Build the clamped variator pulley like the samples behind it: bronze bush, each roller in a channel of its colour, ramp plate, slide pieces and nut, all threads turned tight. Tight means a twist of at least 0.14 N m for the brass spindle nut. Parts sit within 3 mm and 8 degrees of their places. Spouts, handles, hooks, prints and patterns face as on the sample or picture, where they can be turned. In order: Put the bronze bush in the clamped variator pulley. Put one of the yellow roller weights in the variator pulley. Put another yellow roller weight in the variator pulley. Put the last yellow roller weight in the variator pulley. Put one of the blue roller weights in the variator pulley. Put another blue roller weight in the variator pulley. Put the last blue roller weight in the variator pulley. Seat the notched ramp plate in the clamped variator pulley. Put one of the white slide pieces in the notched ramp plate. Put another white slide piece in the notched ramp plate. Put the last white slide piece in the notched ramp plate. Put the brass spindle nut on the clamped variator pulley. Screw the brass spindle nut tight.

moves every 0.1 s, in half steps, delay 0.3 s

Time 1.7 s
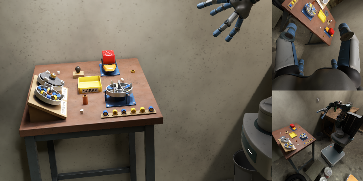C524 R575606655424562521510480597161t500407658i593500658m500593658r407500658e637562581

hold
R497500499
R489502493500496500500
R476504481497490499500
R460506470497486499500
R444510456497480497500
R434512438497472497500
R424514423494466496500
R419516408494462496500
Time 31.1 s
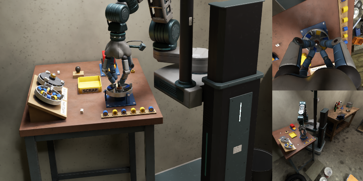C524 R477654634495600497419494441031t500476657i525500657m500525657r475500658e518565693

R505518449504442524500
R505520449511444524500
R504522452515444524500
R505524449519448525500
R506524451521454524500
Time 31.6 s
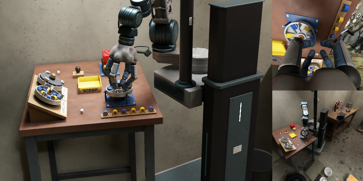C524 R478656619476596488466480408030t500476657i525500657m500525657r475500658e520566686

R505522456520462521500
R504518464516472516500
R501514474510484511500
R502510482507490508500
R501506491
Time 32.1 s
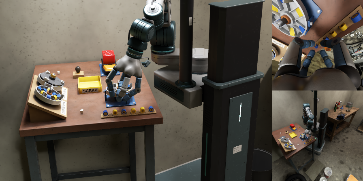C524 R479662606462592492511495401030t500476657i525500657m500525657r475500658e522569670

hold
hold
hold
Rt500502500i494500500m500497500r494500499
Ri486500493r490500501
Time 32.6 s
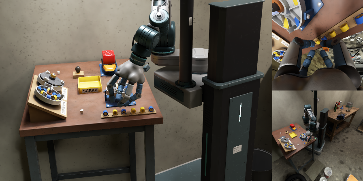C524 R479664603458590493517500402030t500476657i525500657m500525657r475500658e522570666

Ri486500494r485500504
Ri486500493m500499500r485500503
Ri487500492r484500502
Ri487500492r484500502
Ri488500491r484500501
Ri488500490r484500500
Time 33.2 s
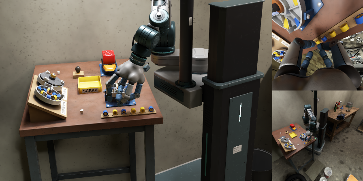C524 R479664603458590493517500402026t500477657i511500652m500522657r461500660e522570666

Ri489500490r484500499
Ri489500489r484500498
Ri490500489r484500498
Ri491500489r484500497
Ri491500488r484500496
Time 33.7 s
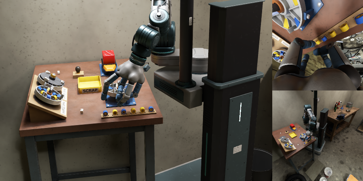C524 R479664603458591493517500402026t500477657i491500637m500522657r436500661e522570666

R494504500i493500489r484500495
R487510498i495500491r484500495
R482520496i497500493r485500494
R480528497i499500494r485500493
R487532498i499500494r485500492
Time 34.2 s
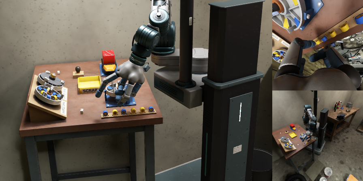C524 R479664603458590493517500402026t500477657i478500622m500522657r414500657e522570666

R494530500i500500495r487500493
R500520500i500500494r490500494
R500512500i500500495r493500496
R502506499i500500495r494500497
Ri500500494
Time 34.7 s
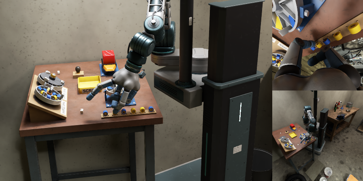C524 R475671602458591493517500401026t500477657i476500612m500522657r392500647e520573662

Rr495500497
Ri501500494r495500496
Rt500509500i501500495m500494500r495500496
Ri501500496r496500497
Rt500507500m500494500
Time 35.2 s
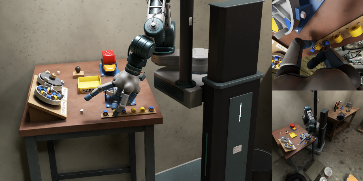C524 R475673602458590493517500402026t500477657i476500603m500522657r382500642e520574661

Rm500496500r496500497
Rm500495500r496500497
Rt500502500m500493500r496500497
Rt500503500m500493499r497500497
Rt500504500m500492498
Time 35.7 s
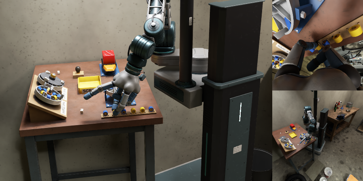C524 R475673602458590493517500402012t500485658i477500599m500516658r378500639e520574662

Rt500505498m500492496
Rt500506497m500494496
hold
hold
hold
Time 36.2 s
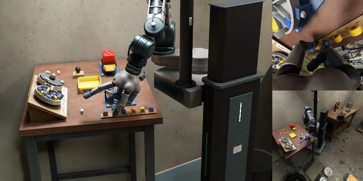C524 R475673602458590493517500402010t500486659i477500598m500514659r377500638e520574662

R500490500
R499478503
R499462509499494496500
R498452518497488492500
R494444538499480490500
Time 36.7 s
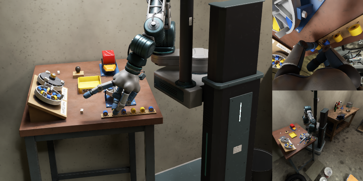C524 R475672602458591493517500402010t500486658i477500598m500515659r377500638e520573662

R495444557500472489500
R494450572503466490500
R494458579506464492500
R493472581507466491500
R492488579507468491500
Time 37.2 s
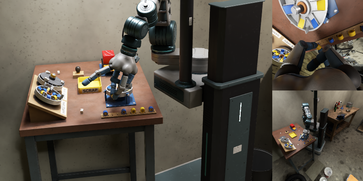C524 R474657613468593485538498407010t500486658i477500599m500515659r377500638e520566683

R494510566508476493500
R495526546506484494500
R497530522504492494500
R499526509501496497500
R499514503
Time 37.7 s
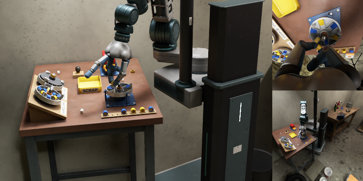C524 R473655631477596484559500419010t500486658i477500598m500515659r377500638e522564697

hold
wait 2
R502502499
R501506497
R499510498502500499500
R500512500
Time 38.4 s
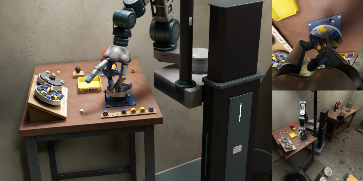C524 R472660633480597484562500421010t500486658i477500598m500515659r377500638e520564698

R501508502
R501504502
R500502500
hold
hold
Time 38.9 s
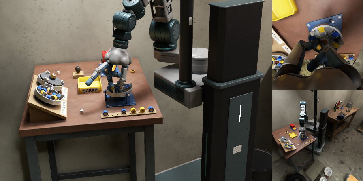C524 R472662633480597485561500421010t500486658i477500598m500515659r377500638e520564696

hold
Rt500491498m500506500
hold
Rt500491498m500506500
Rt500493500m500504500
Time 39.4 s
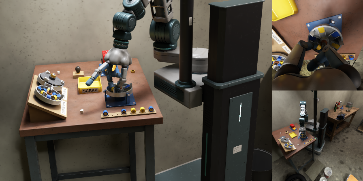C524 R472662633480597485561500421012t500485657i477500598m500516658r377500638e520565696

Rt500498501
Rt500501502m500502499
hold
Rm500501500
Rm500500501
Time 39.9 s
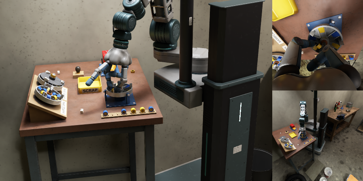C524 R472662633480597485561500421027t500476657i477500598m500521658r377500638e520565696

Rt500501500m500499501
hold
Rm500498500
Rm500498500
R500490500m500498500
R503478497501502502500t500499500m500499500
R513470483497508503500m500501500
R525472463492514503500m500502500
R541484443490522501500t500501500
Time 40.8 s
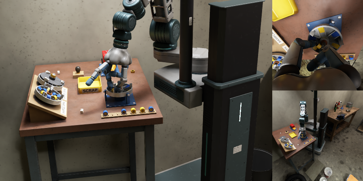C524 R472661633480597485561500421023t500478658i477500599m500520658r377500638e520564696

R551500429489530500500
R552514424492534501500
R549522429494536502500
R544528438501532502500
R538534446505528502500
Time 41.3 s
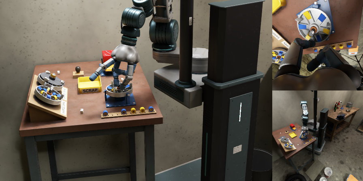C524 R482657619475595482545495411025t500478658i477500598m500521658r377500638e522564689

R528538460506522506500
R520540474506516506500
R512538485504510505500m500501499
R504536494503506503500
R502526499
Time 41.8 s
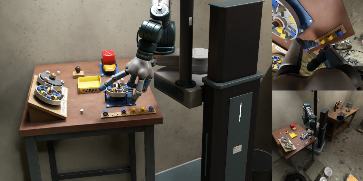C524 R491665606469595491521498402024t500478658i477500599m500521658r377500638e524568672

R500516500
hold
hold
R500500500
hold
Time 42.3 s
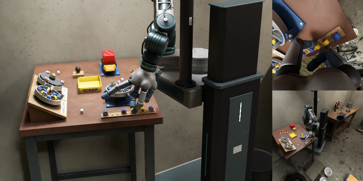C524 R492673604466594495516501401025t500478658i477500599m500522657r377500638e524571664

Rt500508500m500494500
hold
Rm500494500
Rm500495500
hold
Rt500502499m500494500
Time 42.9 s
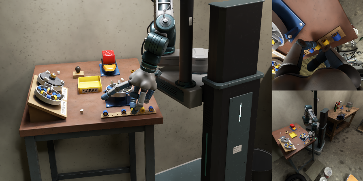C524 R492673604466594495516501401014t500485658i477500599m500518657r377500638e524571664

Rt500503498m500494500
Rt500504498m500493499
Rt500505498m500492498
Rt500506498m500492495
Rm500495497
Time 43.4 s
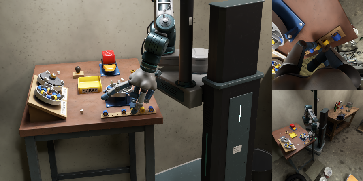C524 R492673604466594495516501401011t500485658i477500599m500515659r377500639e524571664

hold
hold
R500490500
R501480502499502498500
R496468514495506493500
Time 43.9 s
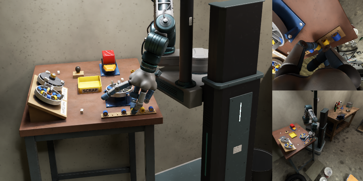C524 R492673604466594495516501401010t500487658i477500599m500516659r377500639e524571664

R490460527492512488500
R484456544488522483500
R481458555486528479500
R479462567489534476500
R476466570495538474500
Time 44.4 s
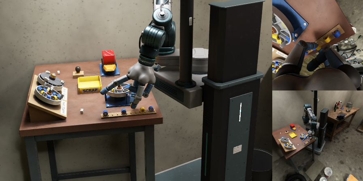C524 R491666608472596493509495401010t500487658i477500599m500516659r377500639e523567675

R476474570501538474500
R475482568508536476500
R478494559510528480500
R484508546509520484500
R490516527505512490500
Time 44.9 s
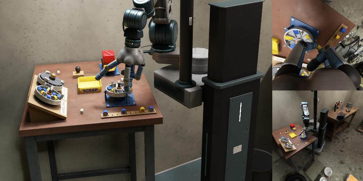C524 R486657626490599494475492404010t500487658i477500599m500516659r377500639e520565691

R497518510502504495500
R500512500
R500506500
hold
hold
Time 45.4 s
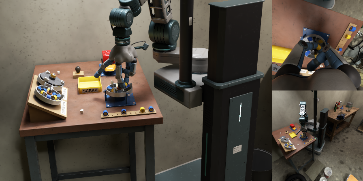C524 R483659634500600500462500407010t500487658i477500599m500516659r377500639e517565691

R500502500
R500506500
R500510500
R500512500
R500508500
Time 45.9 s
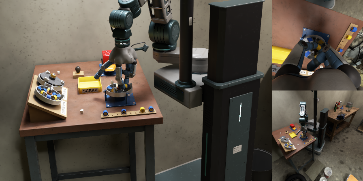C524 R483660634500600500462500407010t500487658i477500599m500516659r377500639e517566691

R502504499
Rt500499500m500497498
R501504502m500498498
Rt500499499
R501502502m500497497
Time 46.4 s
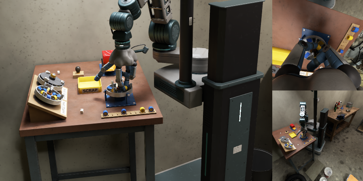C524 R483662634500600500462500407010t500486658i477500599m500516659r377500639e516566690

R500502500500502500500t500502498m500496497
Rt500492499m500506500
Rt500491498m500506500
Rt500490499m500507501
Rt500497501m500509502
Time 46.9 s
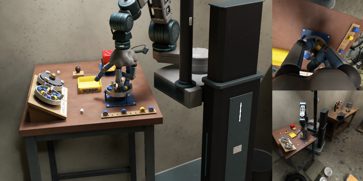C524 R483663634500600500462500408013t500483657i477500599m500515657r378500639e516566690

Rt500501502m500508503
Rt500503502m500506503
Rt500503501m500500502
Rm500495501
Rm500494500
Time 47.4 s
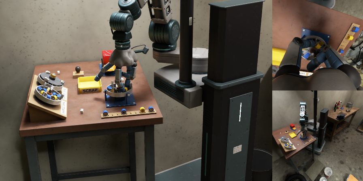C524 R483662634500600500462500408027t500477658i477500599m500523658r378500639e516566690

Rm500493500
Rm500494499
Rm500497499
Rm500502499
Rt500499499m500506500
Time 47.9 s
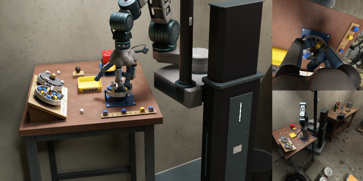C524 R483662634500600499462499408018t500478658i477500599m500516659r378500639e516566690

Rm500506500
Rt500497499m500508501
Rt500499500m500509502
Rt500500501m500509504
Rt500501501m500503503
Rm500497501
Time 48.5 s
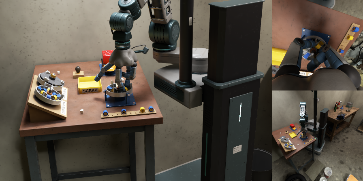C524 R483663634500600500462500408024t500477657i477500599m500520657r378500639e516566690

R500502500m500494500
Rm500493500
Rm500494500
Rm500497500
Rm500501499
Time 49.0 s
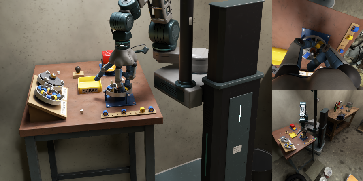C524 R483662634500600499462499408022t500478658i477500599m500519659r378500639e516566690

Rm500506500
R501498502m500506500
R500488500m500506500
R503476497499498503500m500506500
R512466485496490506500m500502500
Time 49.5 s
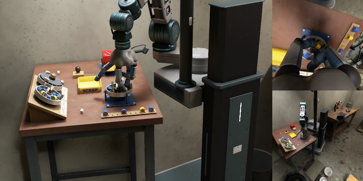C524 R483662634500600500462500408022t500478658i477500599m500518658r378500639e516566690

R523468469491482512500m500501500
R534488447487474517500
R544510433488466521500
R546526431495462521500m500500499
R542532432502462518500
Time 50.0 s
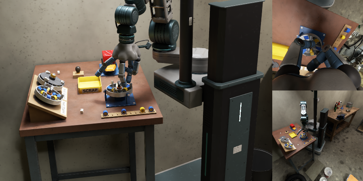C524 R486656629494600495471493405026t500478658i477500599m500522658r378500639e519564692

R538534440510466516500
R534534447512472515500
R529532456513478512500
R522530467510486511500
R514532478506492506500
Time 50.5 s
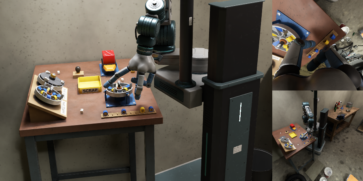C524 R498664610479597492507493400026t500478658i477500599m500522657r378500639e523566677

R507530489503496503500
R501522497
R500514500
R501508502
hold
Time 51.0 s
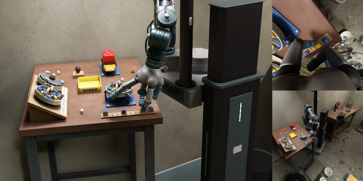C524 R501672605474597496515500401026t500478658i477500599m500522657r378500639e525569667

hold
Rt500504500m500496500
Rt500509500m500494500
Rm500494500
Rm500494500
hold
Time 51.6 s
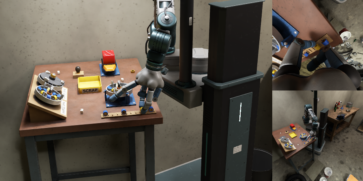C524 R501673605474597496515500401022t500480658i477500599m500521657r378500639e525570666

Rt500501499m500495500
Rt500502499m500493499
Rt500503498m500492499
R500500500t500504498m500492498
Rt500505497m500492496
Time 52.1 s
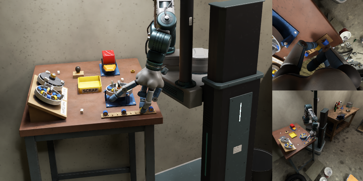C524 R501673605474597496515500401011t500485658i477500599m500515658r378500639e525570666

Rt500507497m500495497
hold
R500498500
R500490500
R499480503500498500500
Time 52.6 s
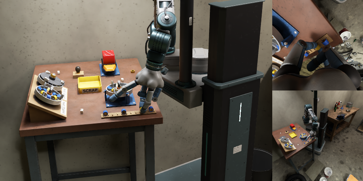C524 R501673605474597496515500401010t500486657i477500599m500515659r378500639e525570666

R493468511499490498500
R486460522497480497500
R479454535496468495500
R475450543497458497500
R471452544497452499500
